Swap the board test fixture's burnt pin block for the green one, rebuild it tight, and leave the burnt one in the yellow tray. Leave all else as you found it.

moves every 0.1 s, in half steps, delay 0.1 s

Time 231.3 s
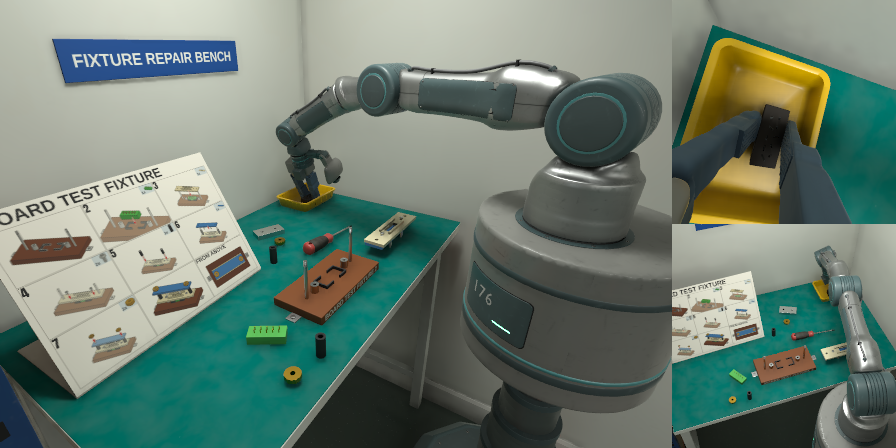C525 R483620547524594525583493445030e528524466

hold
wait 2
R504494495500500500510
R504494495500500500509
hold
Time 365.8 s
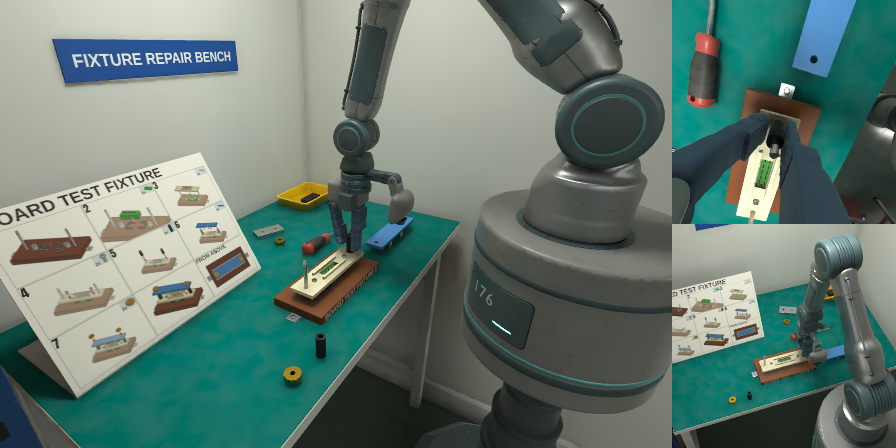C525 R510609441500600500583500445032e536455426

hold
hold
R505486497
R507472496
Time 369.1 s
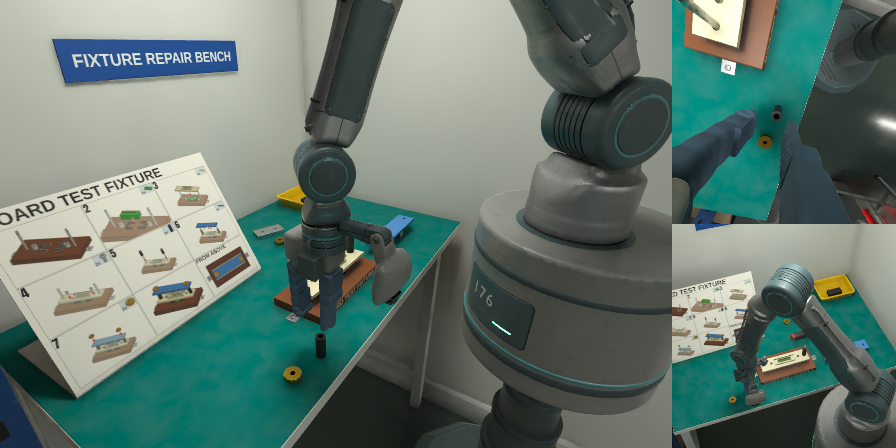C525 R495609370500600500583500445035e527457377

R501552502
R498538501
R497524502
R499512503
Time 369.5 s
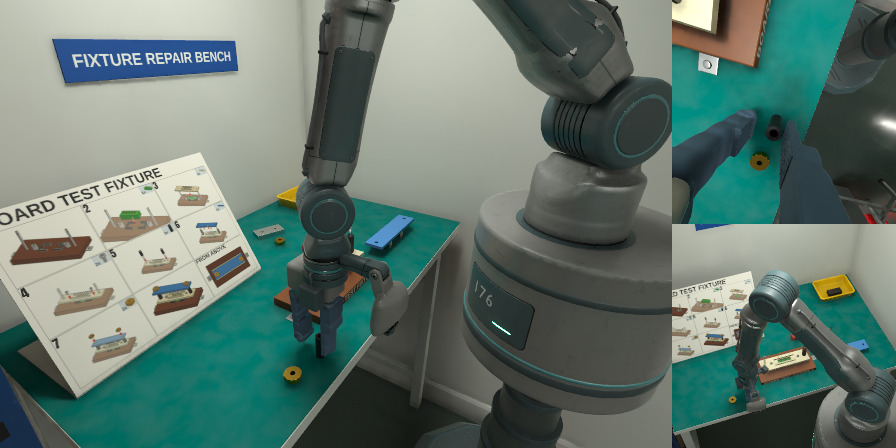C525 R494619371500600500583500445035e520464376

hold
R503498501500498500500
hold
R502498499500500500479
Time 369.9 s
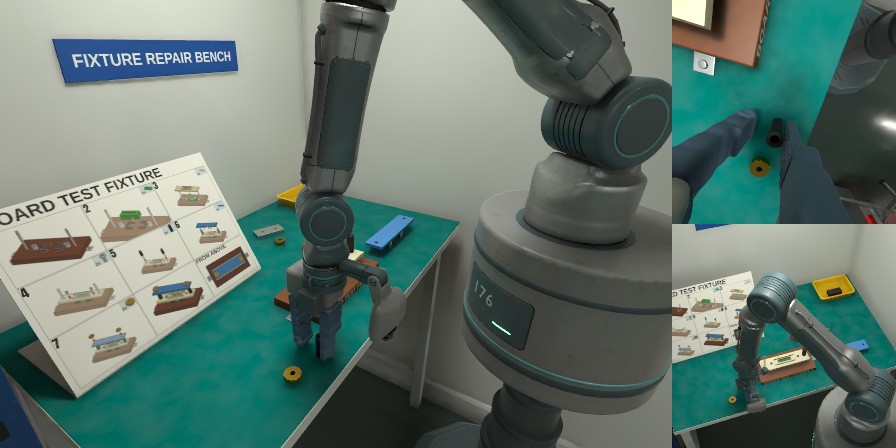C525 R494620371500600500584500445035e520464376

hold
hold
hold
hold
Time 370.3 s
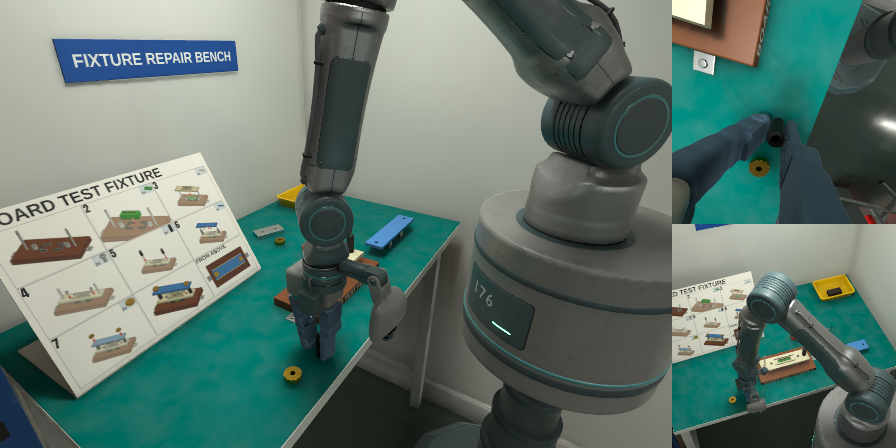C525 R494620371500600500584500445017e520464376

hold
hold
hold
R501476502
R501454502
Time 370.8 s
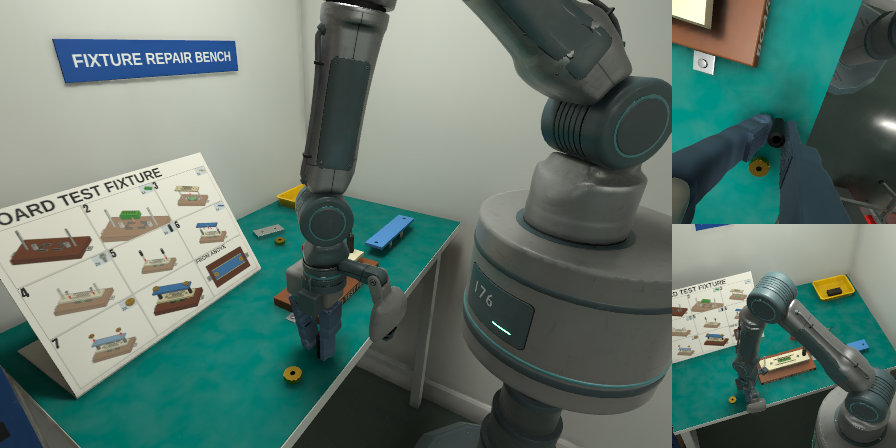C525 R494620371500600500584500445017e521463376

R500432507
R500426514
R492426534
R489432555
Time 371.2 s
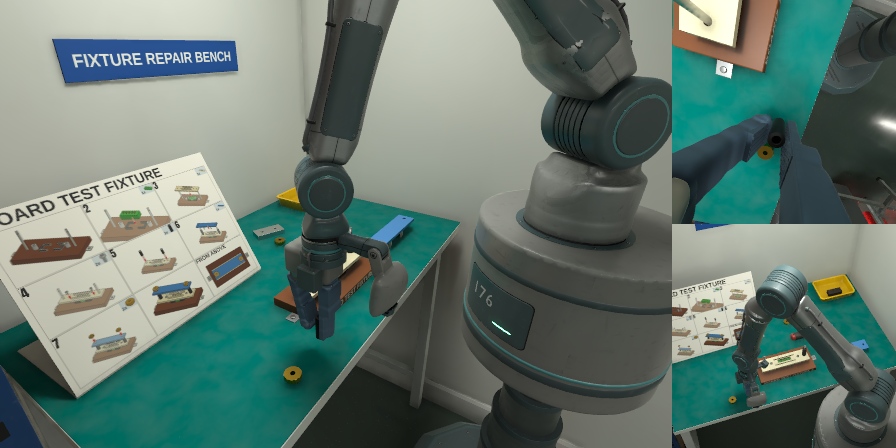C525 R494607373500600500584500445017e530453381

R483436579
R480438593
R479442598
R479448595
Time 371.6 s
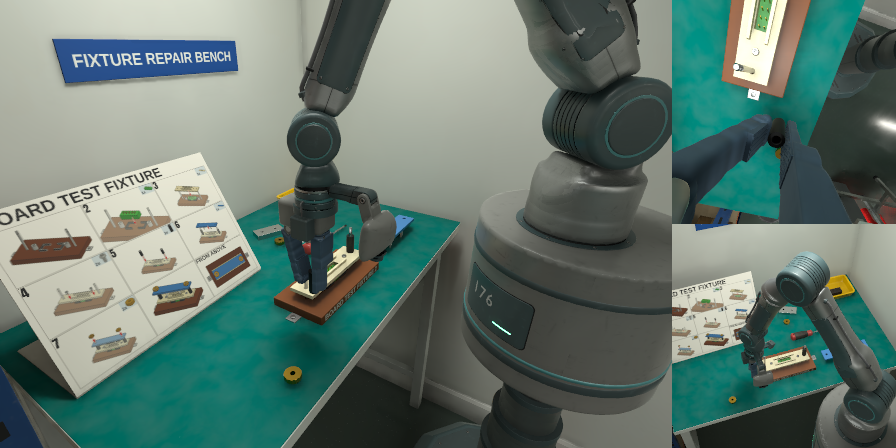C525 R490594390500600499584500445017e538446392

R484472578
R489498555
R494520528
R498524508
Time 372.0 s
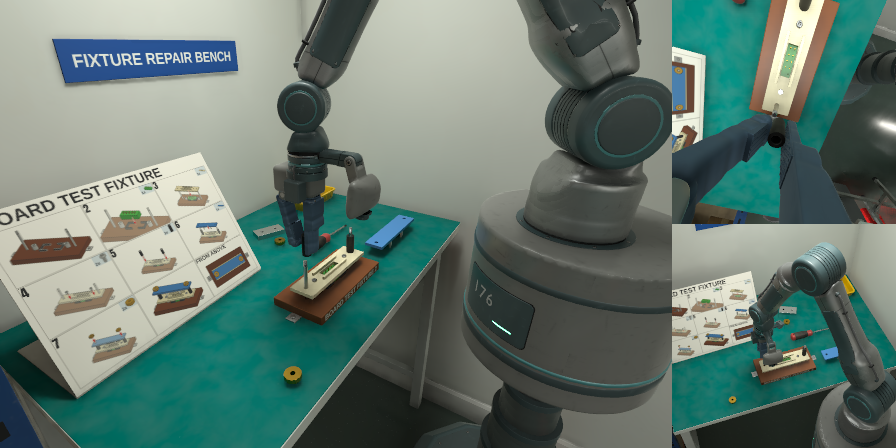C525 R487590405500600499584499445017e537446399

R503516501
hold
hold
hold
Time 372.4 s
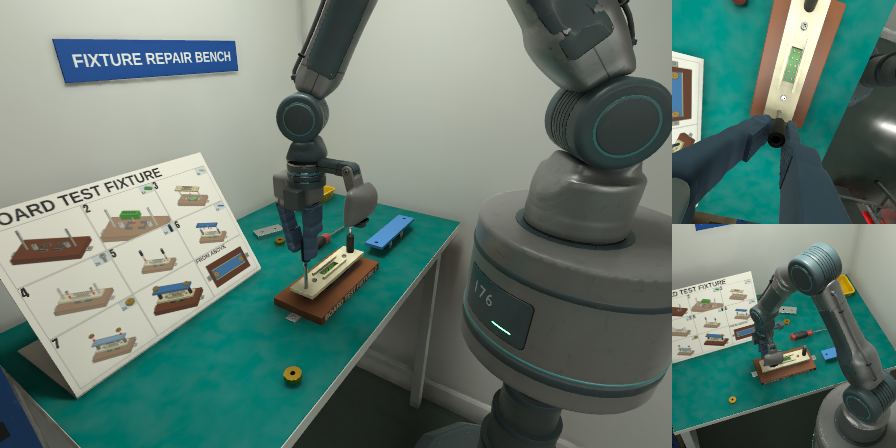C525 R486593405500600500584500445017e536447399

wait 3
R501498497
R498498494
R496498493
R499502496
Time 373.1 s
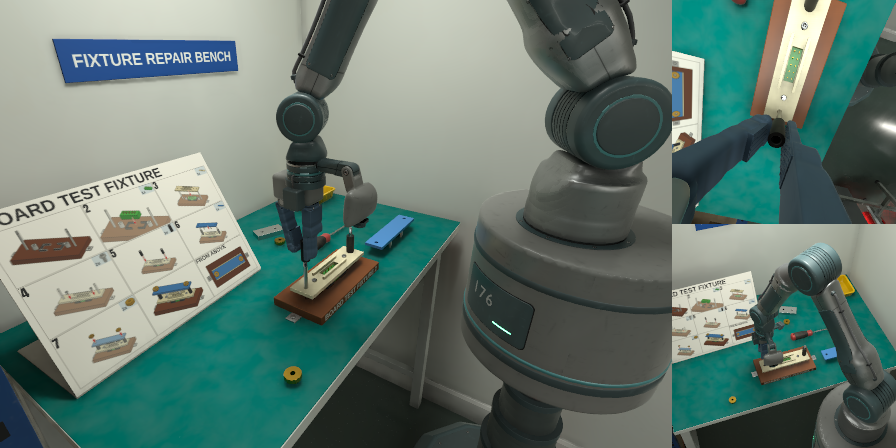C525 R486593405500600500584500445017e535448399

R502504499
R504506499
R502498499
hold
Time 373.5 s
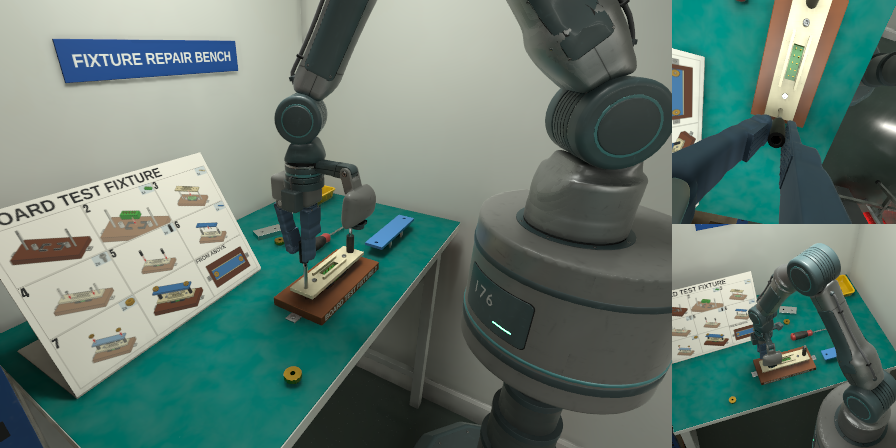C525 R485593404500600500584500445017e535448399

hold
R504498499
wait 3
R504498499
hold
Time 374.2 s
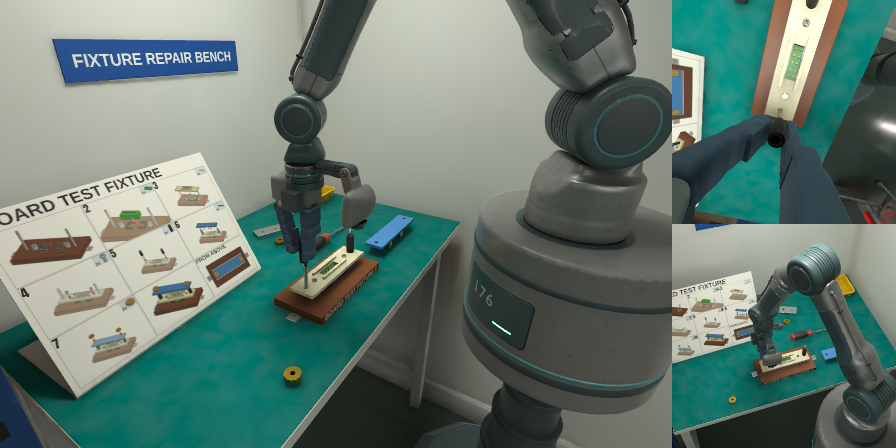C525 R486593404500600500584500445017e535448399

R503500498
R501500497
R499500498
hold
R500500500
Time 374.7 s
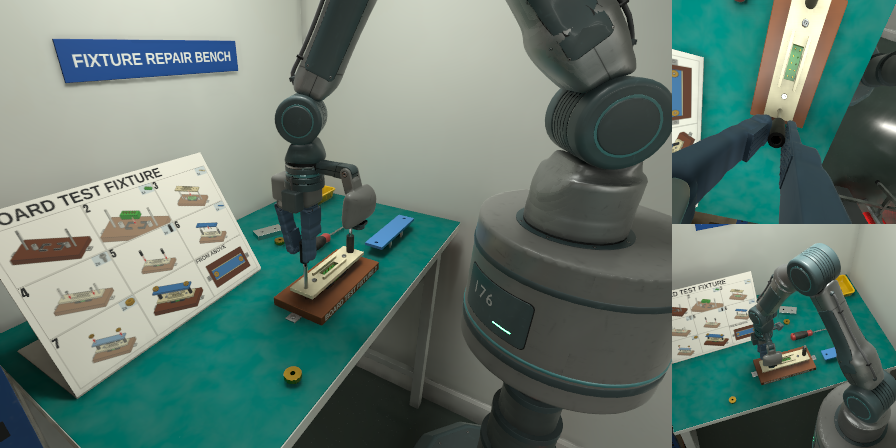C525 R486594404500600500583500445017e535448399

hold
R502500499
R503500498
hold
hold
R501500497
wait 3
R501504497
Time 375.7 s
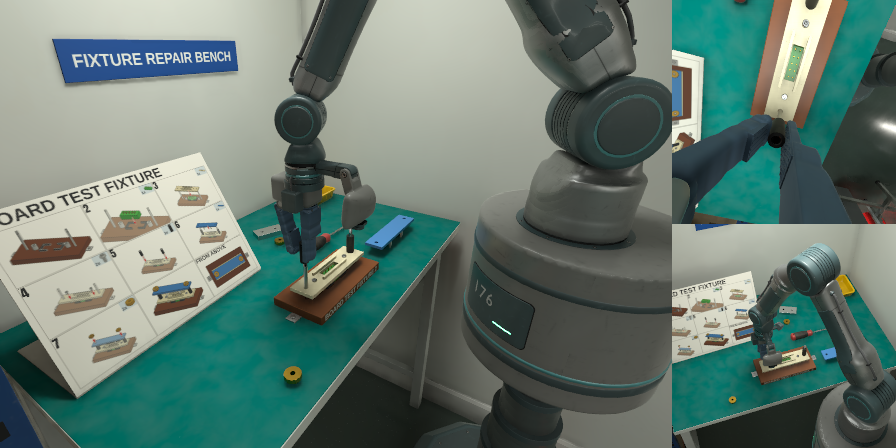C525 R486594405500600500583500445017e535448399

R501506497
R502498499
hold
hold
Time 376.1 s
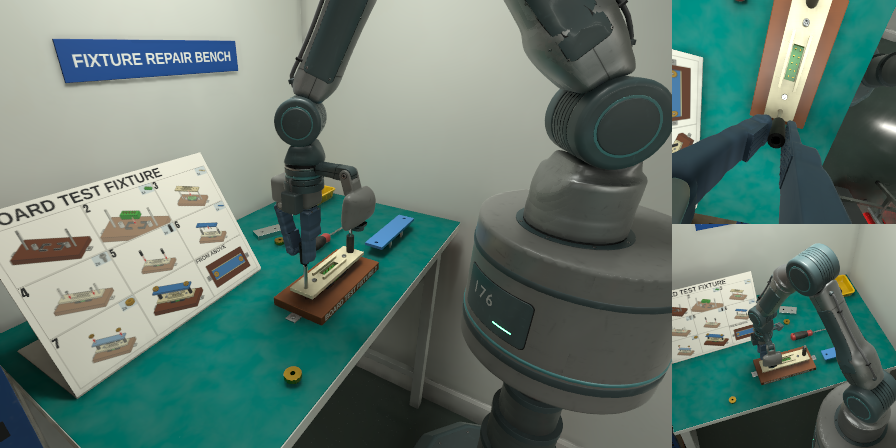C525 R486594405500600500584500445017e535448399

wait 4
R503498498
hold
R504500495
R502502496
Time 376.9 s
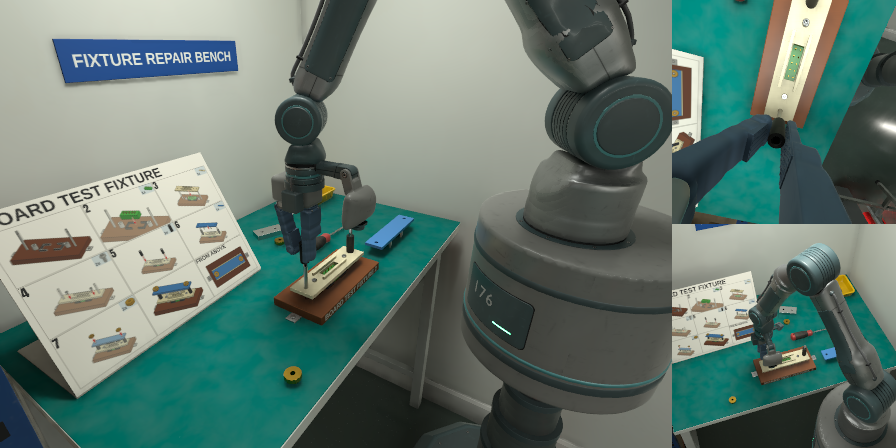C525 R486594404500600500584500445017e535448399

R501500497
R499500498
R498498501
R501500502
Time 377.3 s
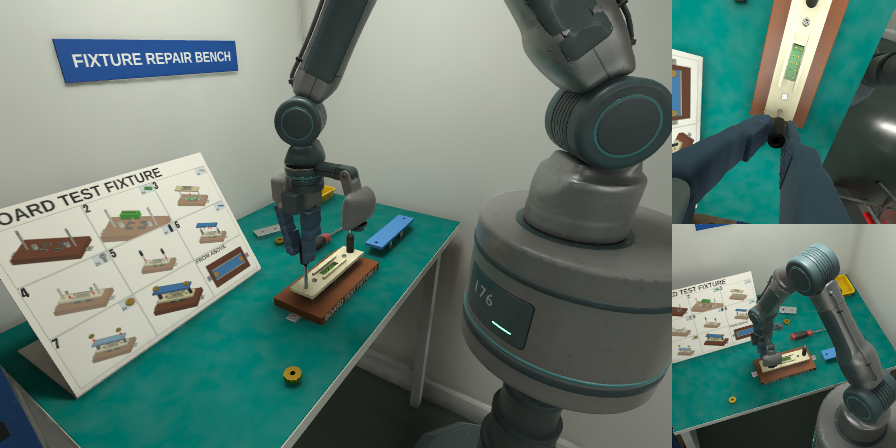C525 R485594404500600500584500445017e534448399

R504500499
hold
R503498498
R501498497
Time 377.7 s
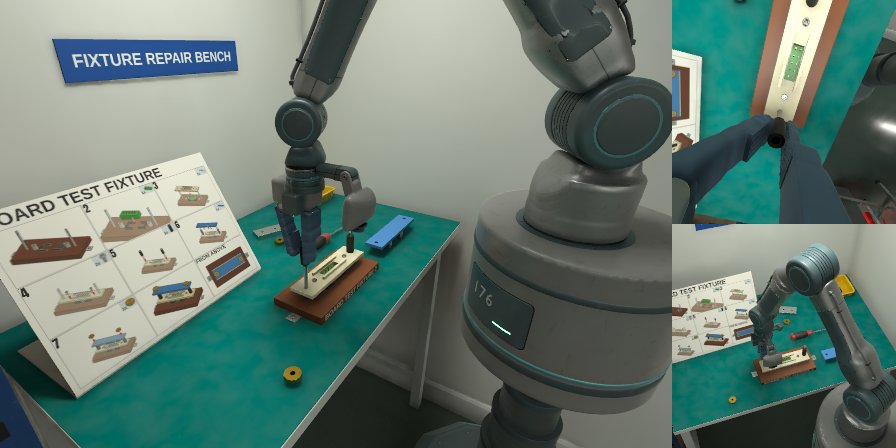C525 R486595404500600500584500445017e534448399

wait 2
R502498499
R502500499
hold
R502500499
hold
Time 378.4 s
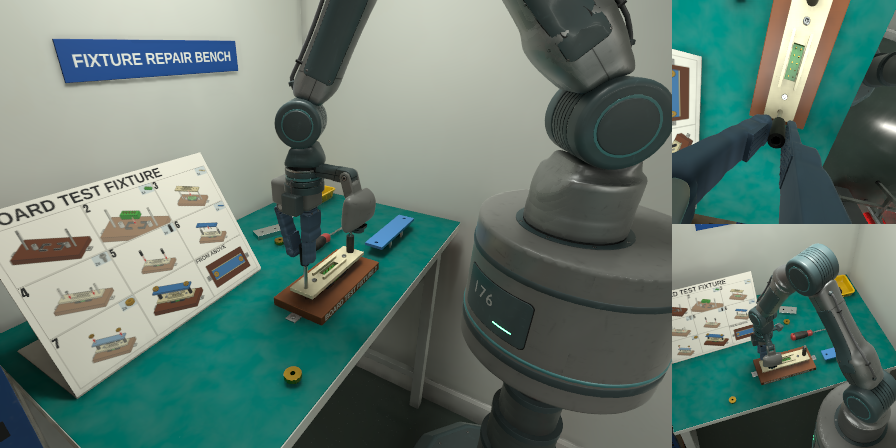C525 R486595404500600500584500445017e534449399

hold
R502500499
R502516499
R502534499
R502546499
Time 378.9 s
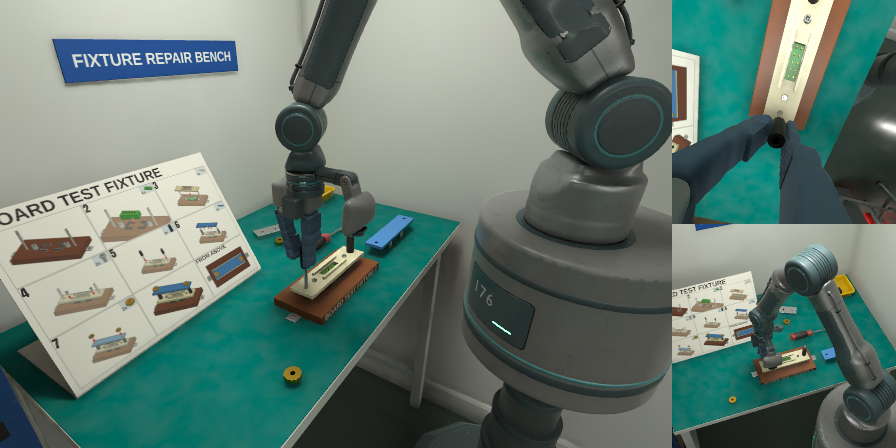C525 R486599405500600500584500445017e531451399

R501548497
R501540497
R502526499
R502516499
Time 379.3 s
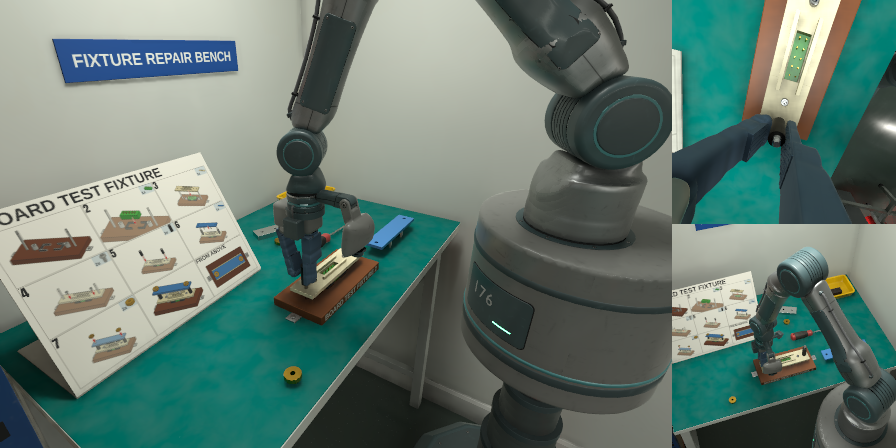C525 R486608404500600500584500445017e525457400

R502512499500500500515
R502506499
hold
hold
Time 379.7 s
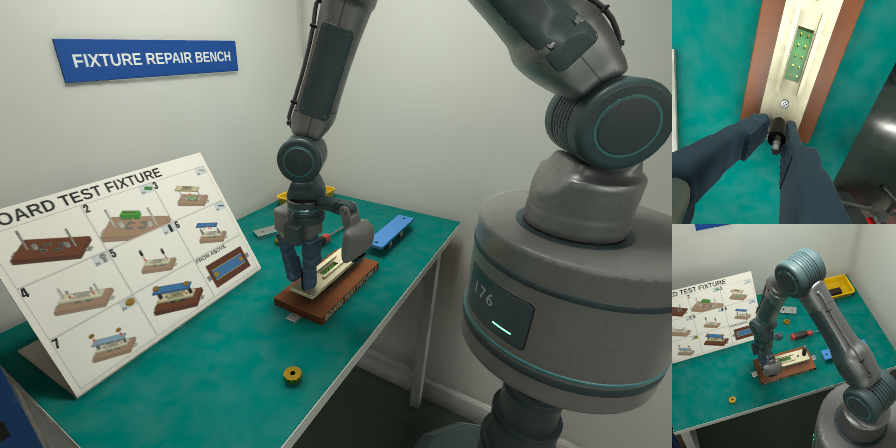C525 R486610404500600500584500445032e524458400

hold
hold
R505488497
R507476496
R505456497
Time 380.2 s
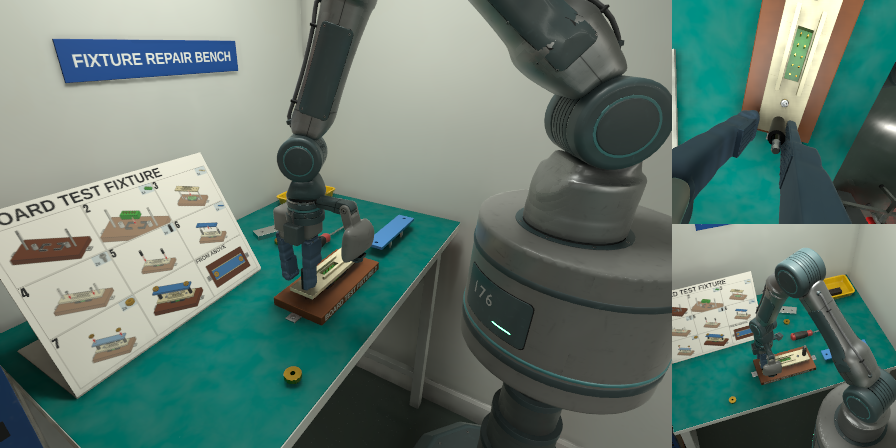C525 R486608404500600500584500445032e526456400

R504438499
R507422503
R511420509
R528440532
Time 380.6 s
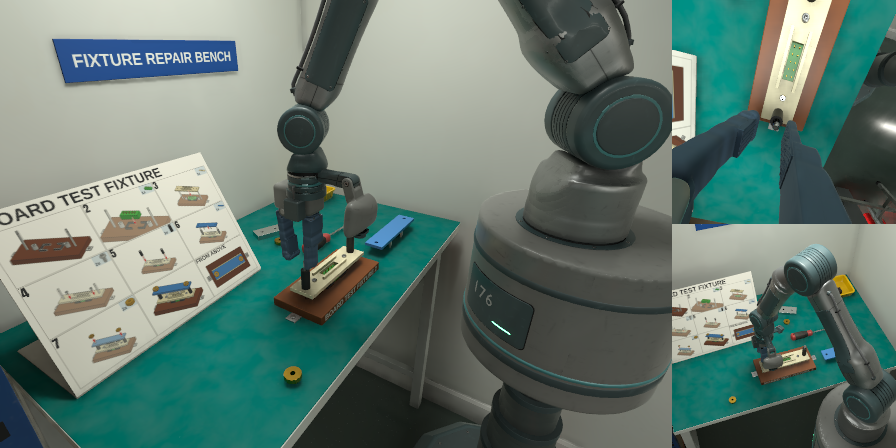C525 R487593405500600500584500445032e536447399

R549468559500500500534
R568490580
R577500590
R580502595
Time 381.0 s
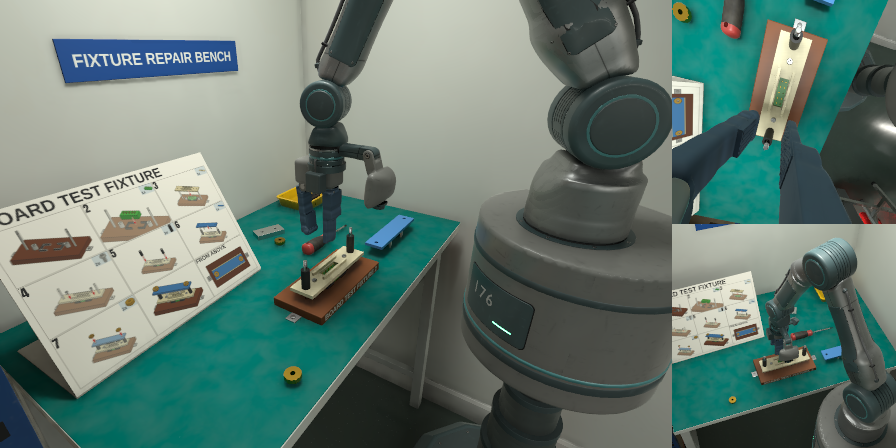C525 R499590420500600499584500445046e544442407

R580504595
R580504595
R582504594
R583502596
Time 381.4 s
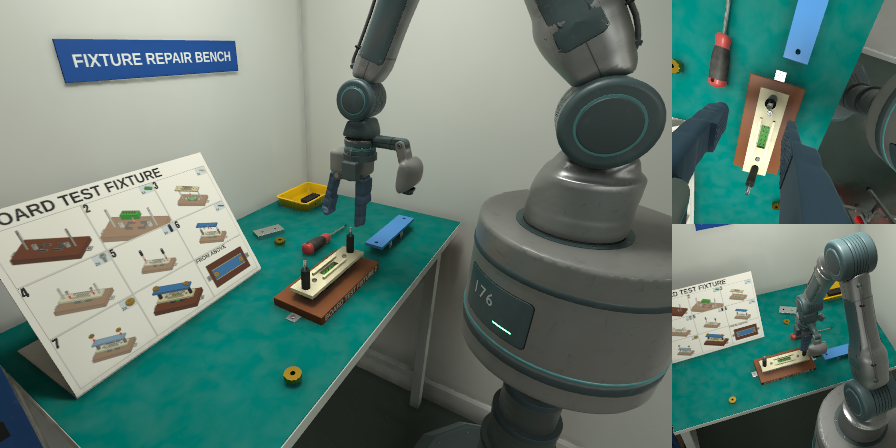C525 R515591440499600498584500445066e552441419

R581502597504500499500
R581504597
R579504594
R575502587
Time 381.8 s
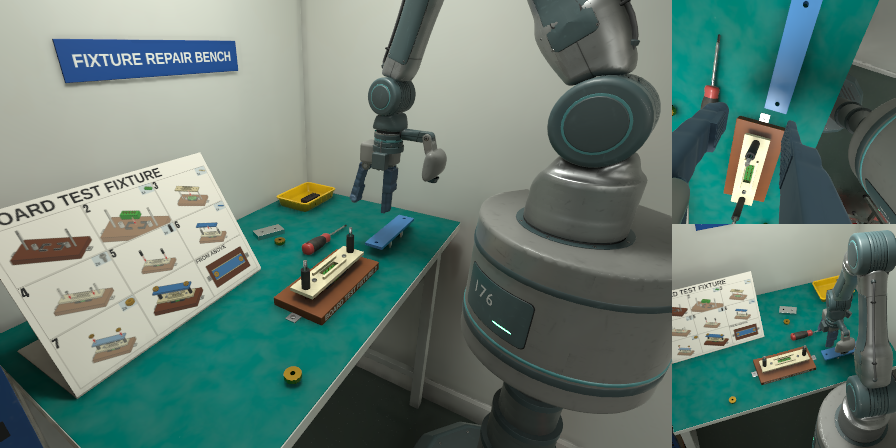C525 R532592459499600499584500445066e561441431

R565502577
R550502558
R533500538
R518498519
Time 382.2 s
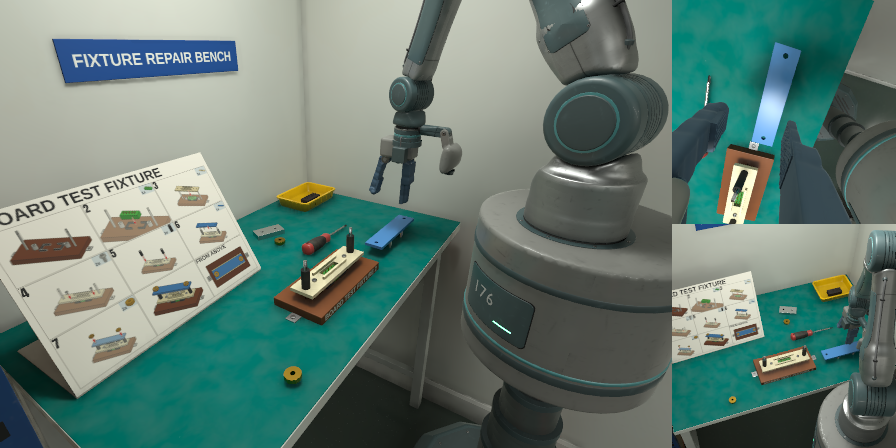C525 R542592472499600499584500445066e566442438

hold
hold
hold
hold
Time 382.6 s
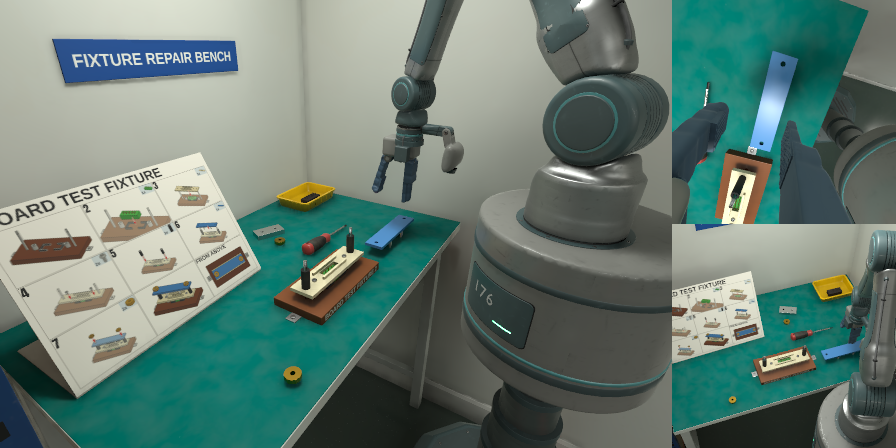C525 R543592473500600500584500445066e567442438

R502520499
R502544499
R502570499500502500500
R503580498
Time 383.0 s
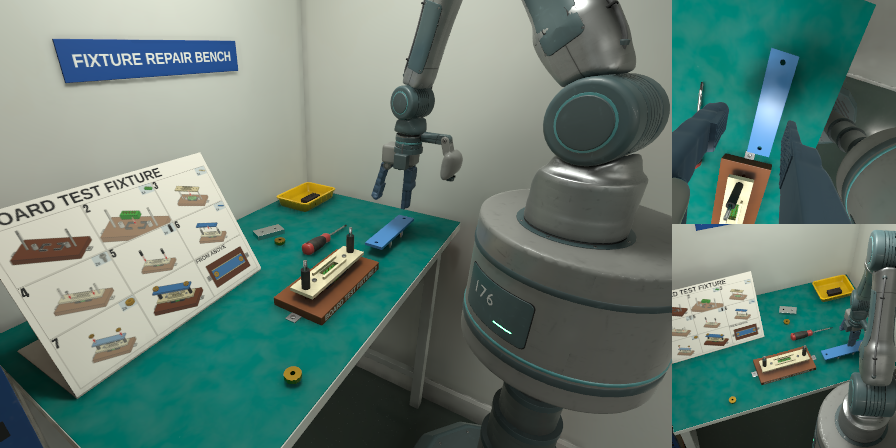C525 R543601473500600500583500445066e562448444

R503580498
R502568499
R502554499
R502542499
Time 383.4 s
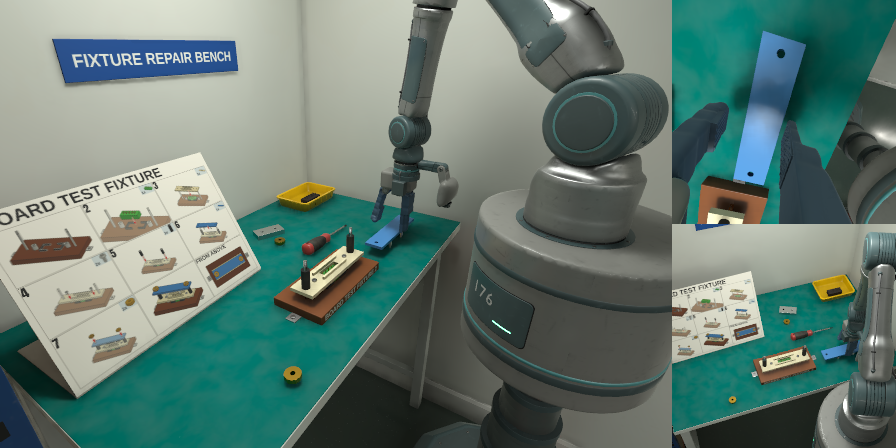C525 R543616473500600500583500444066e556459454

R500528500
R498516501
R498506501
hold
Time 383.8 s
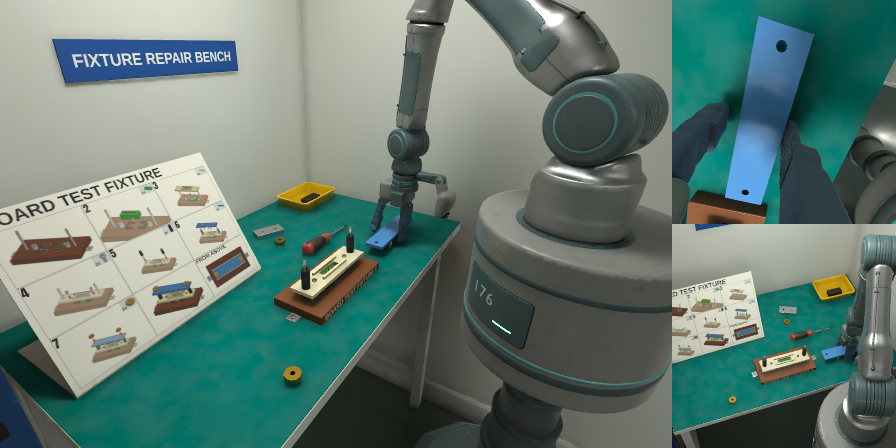C525 R542621473500600500583500444066e554463457

hold
R503498501500500500475
hold
hold
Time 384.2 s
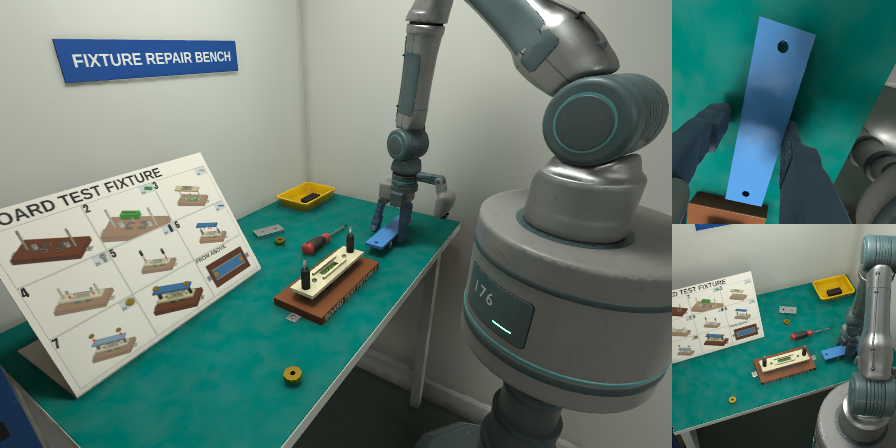C525 R542621474500600500583500444047e554463457

hold
hold
hold
R502474496
R497450492
